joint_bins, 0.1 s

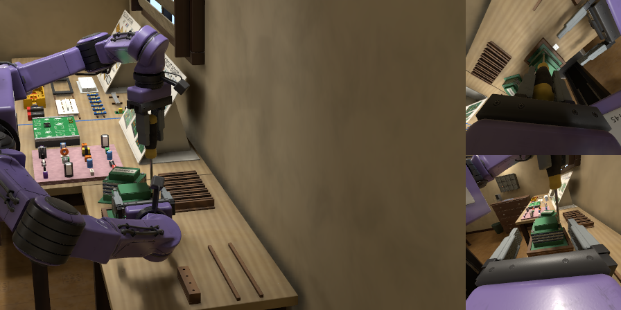R joints 81 76 68 122 22 -52 68, 379 -99 922, 2 100 0, 100 -2 0, 94. L joints 103 16 100 96 -30 -128 -110, 420 -20 1033, 0 0 -100, -84 -54 0, 33. Torso joints 677. Base. Camera 120 -1618 1591, 28 90 -35, 96 -29 2

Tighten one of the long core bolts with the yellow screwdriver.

128 128 128 128 128 128 128 255 129 128 128 127 129 128 128 0 128 128 128 128
